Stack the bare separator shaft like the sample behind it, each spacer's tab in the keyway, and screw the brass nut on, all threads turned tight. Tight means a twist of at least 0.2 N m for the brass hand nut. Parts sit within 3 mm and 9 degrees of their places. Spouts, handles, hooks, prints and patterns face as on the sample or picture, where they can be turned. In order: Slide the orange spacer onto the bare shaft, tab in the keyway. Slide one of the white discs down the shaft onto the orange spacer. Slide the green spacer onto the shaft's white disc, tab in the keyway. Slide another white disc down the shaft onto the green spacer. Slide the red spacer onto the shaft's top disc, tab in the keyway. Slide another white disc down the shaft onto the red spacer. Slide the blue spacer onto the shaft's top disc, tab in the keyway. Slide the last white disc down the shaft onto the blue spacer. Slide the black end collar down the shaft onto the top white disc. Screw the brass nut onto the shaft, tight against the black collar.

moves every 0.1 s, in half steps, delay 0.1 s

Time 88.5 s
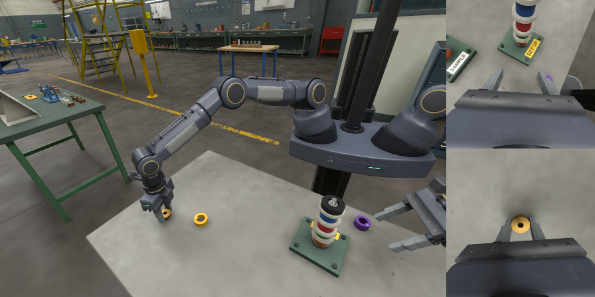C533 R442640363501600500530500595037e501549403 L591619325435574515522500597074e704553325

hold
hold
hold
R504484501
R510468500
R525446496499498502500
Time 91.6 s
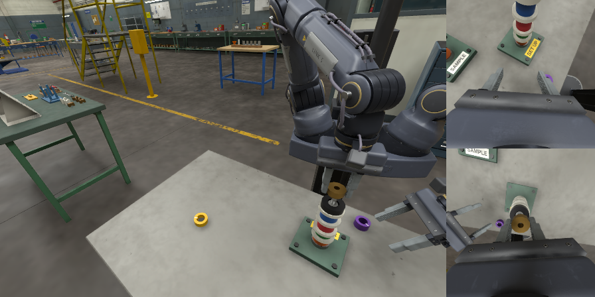C533 R559590333500600501408500539037e543498402 L591619325435574515522500597074e704553325

hold
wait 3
R496498502
hold
hold
R500498503
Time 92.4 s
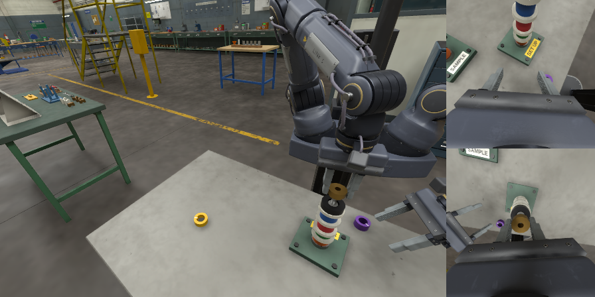C533 R559590333500600501408500539037e543498402 L591619325435574515522500598074e704553325

hold
R500500503
R500506503
R500512500
R500516500
R500516503
R500512503
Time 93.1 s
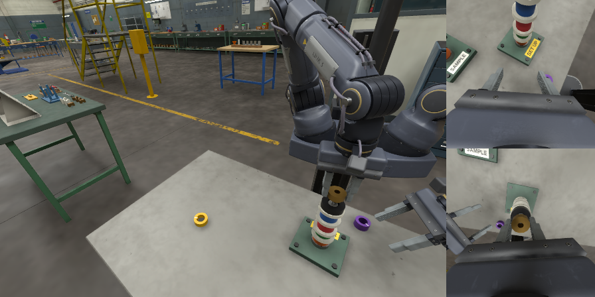C533 R559592332500600501408500539037e543499401 L591619325435574515522500598074e704553325

R500506503
R500504503
hold
hold
R500504503498528499500
R500502503498558499500
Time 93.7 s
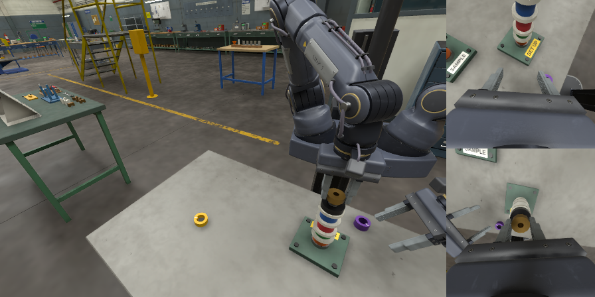C533 R559594332500600501408500539037e543500400 L591619325435574515522500597074e704553325

R500502503500588500500
R500502503500610500500
R500502503500618500500
R500502503500620500500
R500502503500622500500
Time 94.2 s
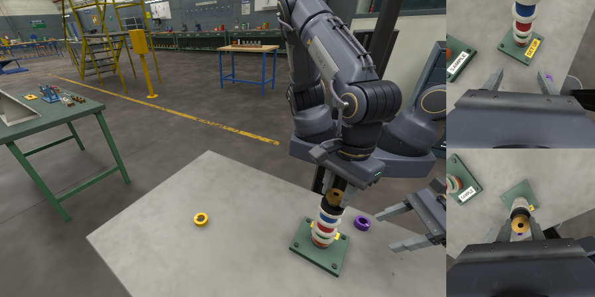C533 R559594332500600500465500594037e548497400 L591619325435574515522500597074e704553325

R502502501500624500500e538490495
R502502501499622502500
R502502501500622500500
R502502501500622500500
R502502501500622500500
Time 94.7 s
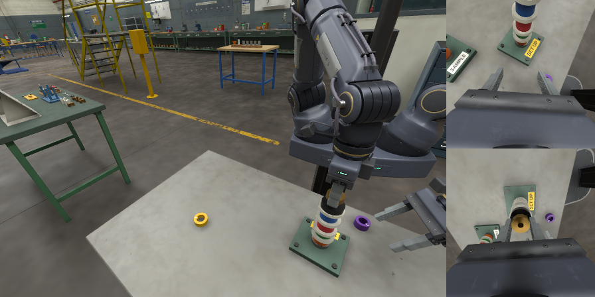C533 R559594333501600500569500573037e557495400 L591619325435574515522500597074e704553325

R502502501500620500500
R502502501500622500500
R502502501500624500500e547500489
R500502500502622501500
R500502500500624500500
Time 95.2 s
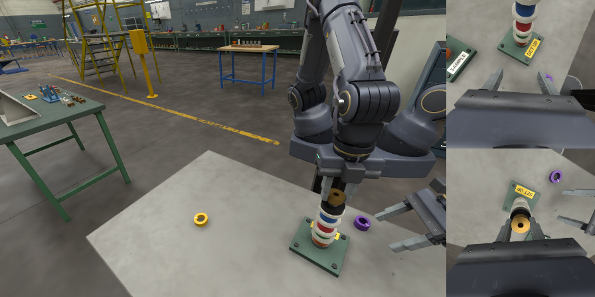C533 R559594333500600500596500471037e566493399 L591619325435574515522500597074e704553325

R499502502500622500500
R499502502500622500500
R499502502500622500500
R499502502500622500500
R499502502500622500500e554514482
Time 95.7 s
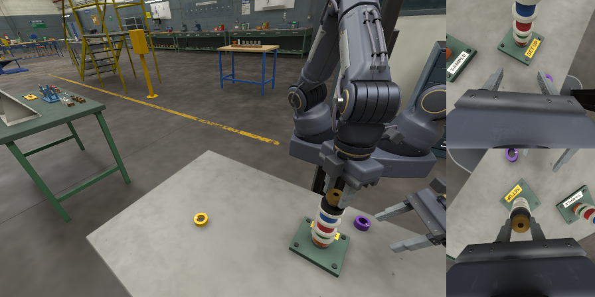C533 R559594333500600500515500401037e578494397 L592619325435574515522500598074e704553325

R500502503500624500500
R500502503500624500500
R500502503500624500500
R500502503500622500500
R500502503500622500500
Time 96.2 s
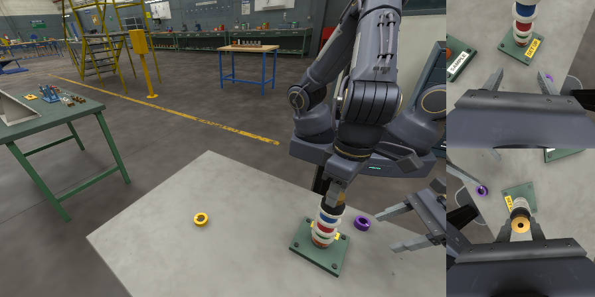C533 R559594332499600500418500442037e592498393 L592619325435574515522500597074e704553325

R500502503500618500511
R500502503500600500500
R500502503498572499500
R500502503500516500500e511510495
R498500503500460500500
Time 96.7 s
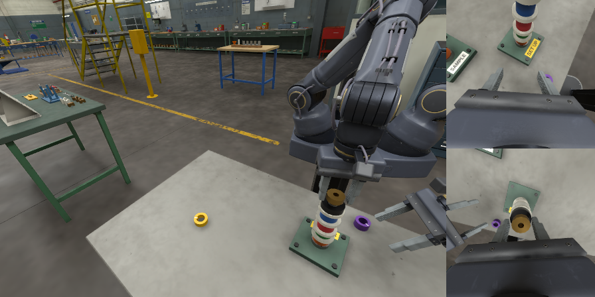C533 R559595332500600500405500532048e602504390 L592619325435574515522500597074e704553325

R499498502500416500500
R498498503500392500500
R500498503500384500500
R499498502498382499500
R499498502498380499500
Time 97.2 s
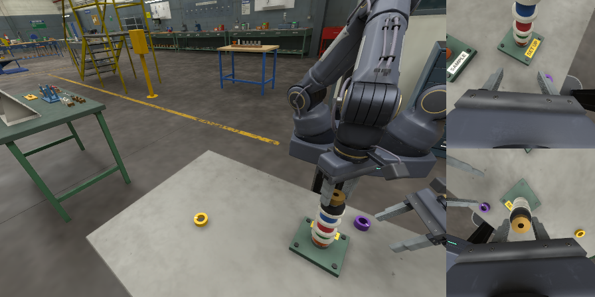C533 R559595333500600501408500461048e594499393 L592619325435574515522500598074e704553325

R498500503500382500500
R500498503500382500500e458488507
R500498503500382500500
R500498503500380500500
R498498503500380500500
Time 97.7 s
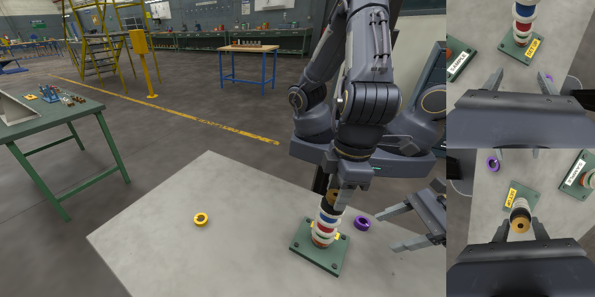C533 R559595332500600500493500400048e581495396 L592619325435574515522500597074e704553325

R499498502500382500500
R499498502500382500500
R499498502500384500500
R500498503500382500500
R500498503500380500500
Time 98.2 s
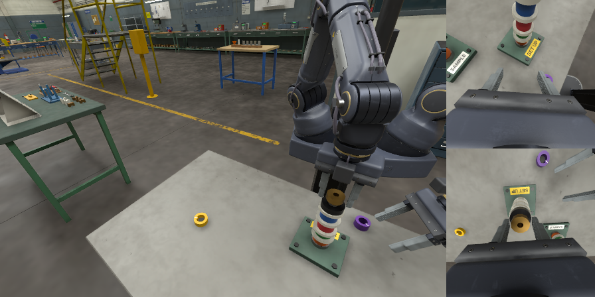C533 R559594332500600500586500448048e569493398 L592619325435574515522500598074e704553325

R500498503500380500500
R500500503500382500500e468506500
R499500504500380500500
R500498503500380500500
R499498502500380500500
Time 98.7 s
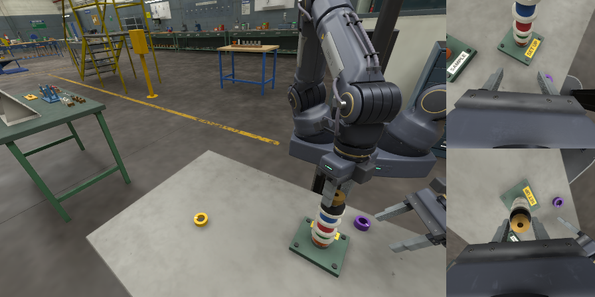C533 R559594333500600500585500552048e559494400 L592619325435574515522500598074e704553325

R499498502500382500500
R499498502500380500500
R500498503500382500500
R500498503500382500500
R500498503500380500500e477510498
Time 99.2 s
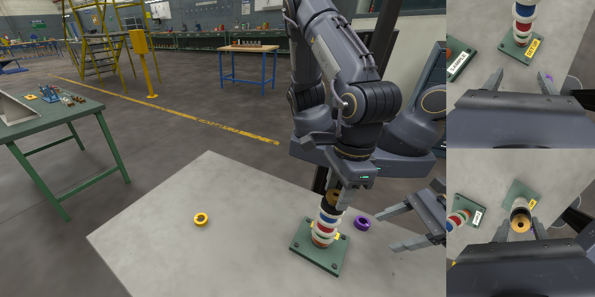C533 R559594332500600500492500600048e550497400 L591619325435574515522500598074e704553325

R499500502500382500500
R500500503500380500500
R499500502500386500485
R500498503500402500500
R500498503498426499500
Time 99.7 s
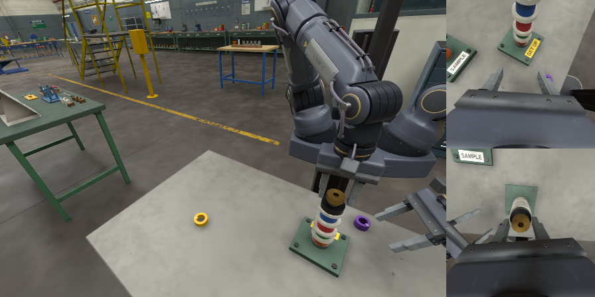C533 R559594333500600500408500539048e543500400 L591619325435574515522500598074e704553325

R500498503498460499500
hold
hold
R500500503500500500494
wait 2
R500500503500528500500
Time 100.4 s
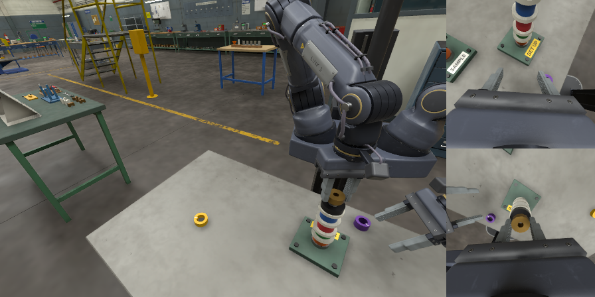C533 R559594333500600500400500505038e540501400 L591619325435574515522500597074e704553325

R500500503500558500500
R500500503500588500500
R500500503500608500500
R500500503498618499500
R500500503498618499500e533488499
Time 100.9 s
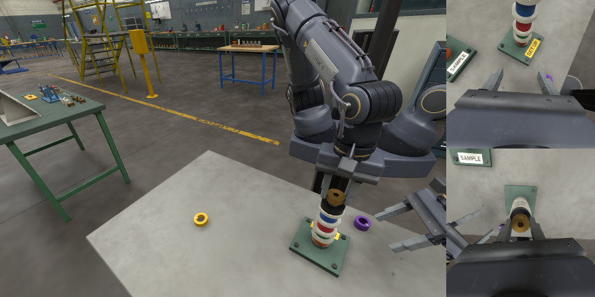C533 R559594333500600500420500560038e544499400 L591619325435574515522500597074e704553325

R500500503500618500500
R500500503500618500500
R500500503500620500500
R500500503500618500500
R500500503500618500500
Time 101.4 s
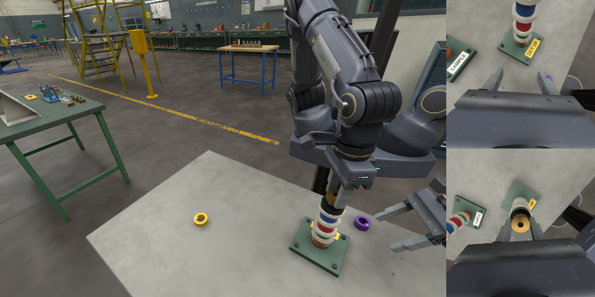C533 R559594333500600500517500599038e552496400 L591619325435574515522500597074e704553325

R500500503500620500500
R500500503500618500500
R500500503500620500500e542494493
R500500503500618500500
R500500503500618500500
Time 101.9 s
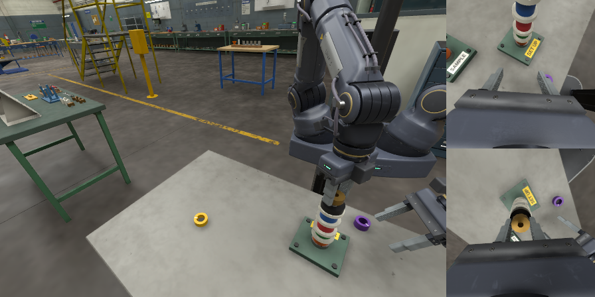C533 R559594332500600500595500530038e561494399 L591619325435574515522500597074e704553325

R500500503500620500500
R500500503500620500500
R500500503502620501500
R500500503502618501500
R500500503500618500500
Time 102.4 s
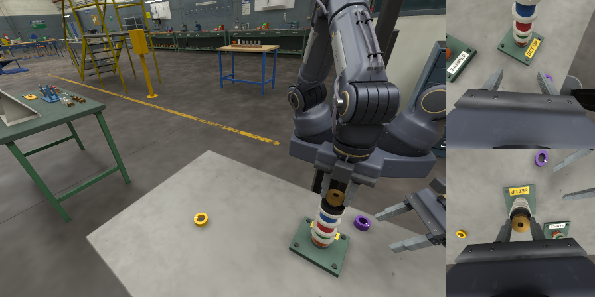C533 R559594332500600500570500429038e571493398 L591619325435574515522500597074e704553325

R500500503500618500500
R500500503500620500500e555512485
R500500503500620500500
R500500503500618500500
R500500503500618500500
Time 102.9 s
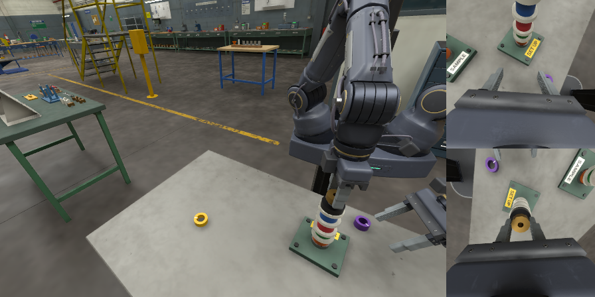C533 R559594333500600500468500405038e584495395 L592619325435574515522500597074e704553325

R500500503501620498500
R500500503501618498500
R500500503500620500500
R500500503500614500510
R500498503500596500500
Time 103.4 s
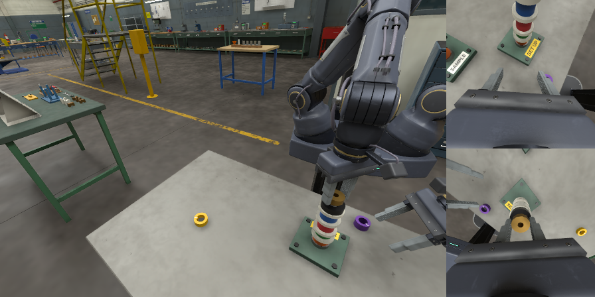C533 R559595333500600500401500485038e597500392 L592619325435574515522500597074e704553325

R500498503500570500500
R500498503500514500500
R499500502500460500500
R496500502500416500500
R498500503500392500500e459478510
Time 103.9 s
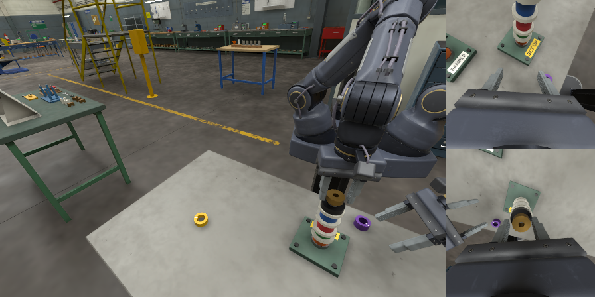C533 R560595333500600500402500520048e601503390 L592619325435574515522500597074e704553325

R498498503500380500500
R499498502500380500500
R499498502501378498500
R500498503501382498500
R499498502498380499500
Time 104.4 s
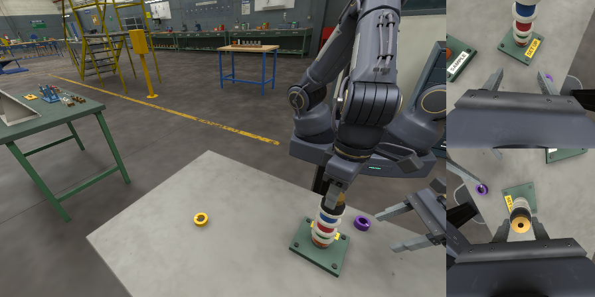C533 R559595332500600501435500424048e588497394 L592619325435574515522500598074e704553325

R500500503498378499500
R499500504500382500500e458494507
R499498502500382500500
R499498502500378500500
R499498502500378500500
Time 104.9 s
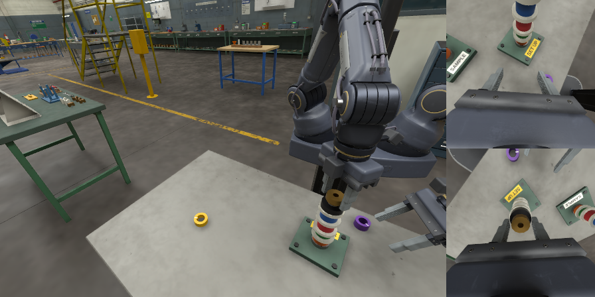C533 R559595332500600500538500408048e576494397 L592619325435574515522500598074e704553325

R499498504500378500500
R500498503500378500500
R500500503500378500500
R500500503500380500500
R499498502500378500500e468506500
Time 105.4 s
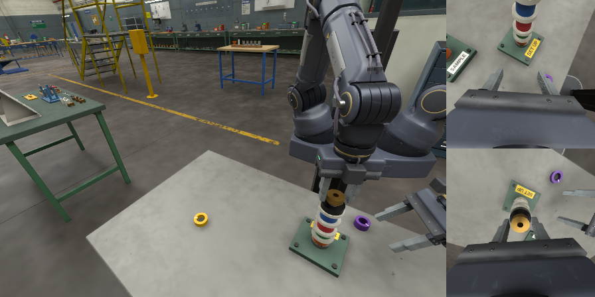C533 R559595332500600500600500494048e564494399 L592619325435574515522500598074e704553325

R499498502500378500500
R500498503500380500500
R500500503500380500500
R500500503500380500500
R499498502500378500500
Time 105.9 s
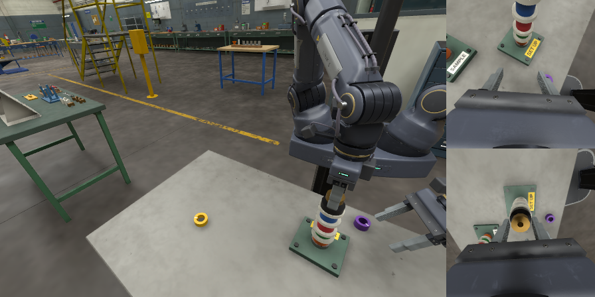C533 R559595332500600500549500587048e555495400 L591619325435574515522500598074e704553325

R499498502500382500500
R500500503500382500500
R500500503500380500500
R500500503500378500500e474510499
R499498502500380500500
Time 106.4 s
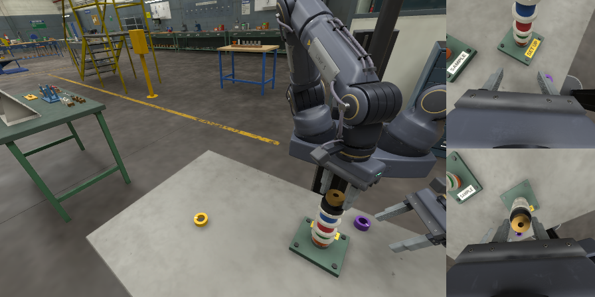C533 R559595333500600500443500582048e546498400 L591619325435574515522500598074e704553325

R500498503500384500486
R500498503500400500500
R500500503501428498500
R499500502501460498500
hold
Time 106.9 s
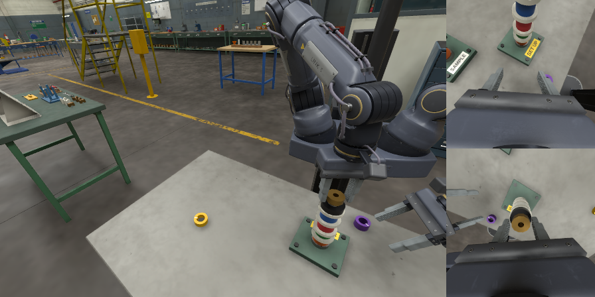C533 R559595333500600501400500503043e540501400 L591619325435574515522500598074e704553325

hold
R500498503498500499500
R500498503498500499493
R500498503500500500504
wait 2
R500498503500528500500
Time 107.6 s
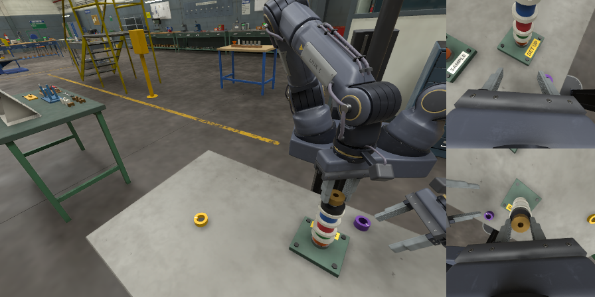C533 R559595333500600500400500496038e539501400 L591619325435574515522500598074e704553325

R500498503500558500500
R500500503500588500500
R500500503500608500500
R500500503500620500500
R500500503500622500500e536486498
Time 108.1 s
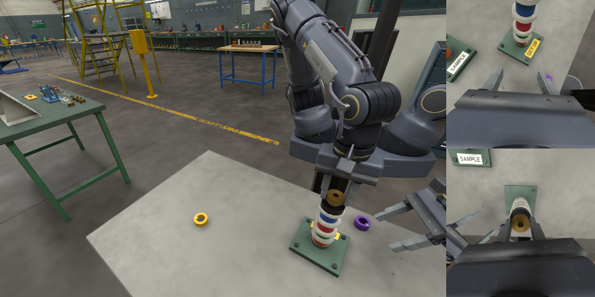C533 R559595333500600500421500561038e543499400 L591619325435574515522500597074e704553325

R500500503500622500500
R500500503500622500500
R500500503500620500500
R500500503500622500500
R500500503500620500500
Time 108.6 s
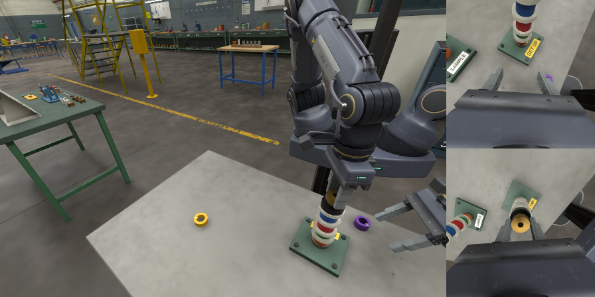C533 R559595332500600500522500598038e551496400 L591619325435574515522500597074e704553325

R500500503500618500500
R500498503500620500500
R500498503500620500500
R500498503500622500500e543496491
R500498503500622500500
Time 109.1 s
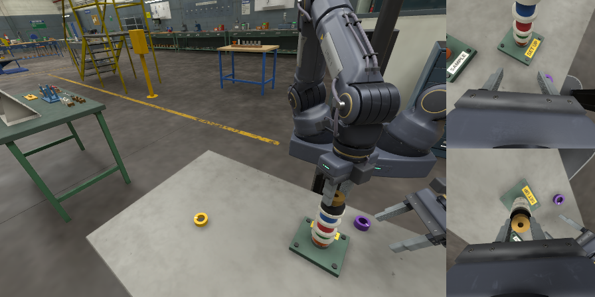C533 R559595332500600500597500524038e560494399 L591619325435574515522500597074e704553325

R500498503500620500500
R500498503500620500500
R500498503500620500500
R500498503500620500500
R500498503500622500500
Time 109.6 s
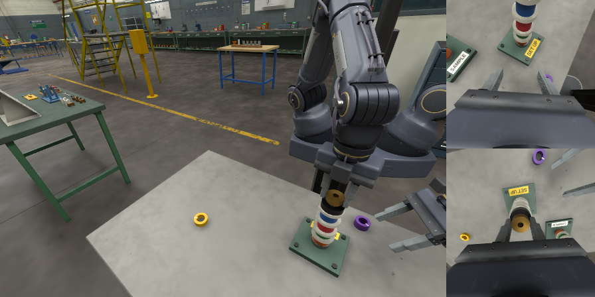C533 R559595332500600500564500424038e571493398 L591619325435574515522500597074e704553325

R500498503500618500500
R500498503500622500500e554512487
R500498503500620500500
R500498503500622500500
R500498503500622500500
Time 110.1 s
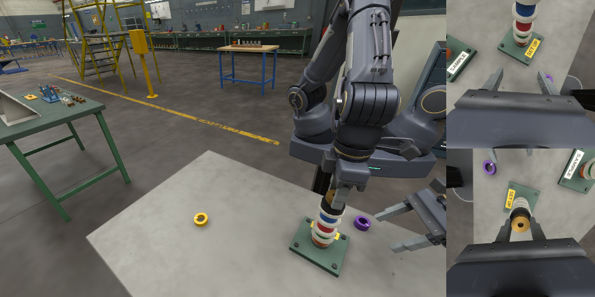C533 R559595333500600500461500408038e584495395 L592619325435574515522500597074e704553325

R500498503500622500500
R500498503500620500500
R500498503500620500500
R500498503500618500510
R500498503500600500509
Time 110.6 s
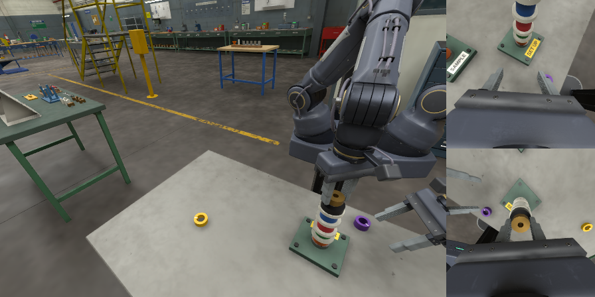C533 R559595333500600500400500495038e596500392 L591619325435574515522500597074e704553325

R500498503500568500500
R500498503500514500500e509508494
R499498502500460500500
R498500503500416500500
R498500503500390500500
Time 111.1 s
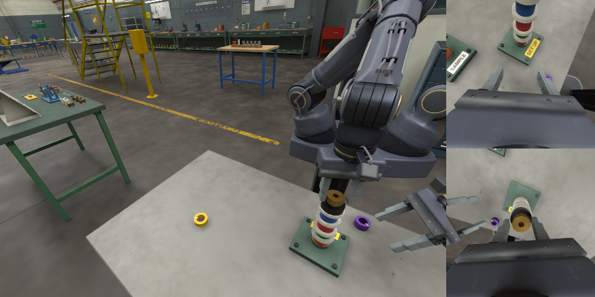C533 R560595332500600501401500513047e601503390 L592619325435574515522500597074e704553325

R498500503500380500500
R499498502498378499500
R499498502498380499500
R499498504500382500500
R499498502500380500500
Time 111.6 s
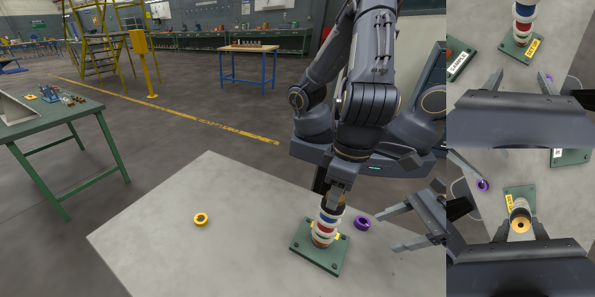C533 R559595332500600500444500417047e588497394 L592619325435574515522500598074e704553325

R499498502500380500500e457492506
R499500502500382500500
R500500503500380500500
R500498503500380500500
R500498503500378500500
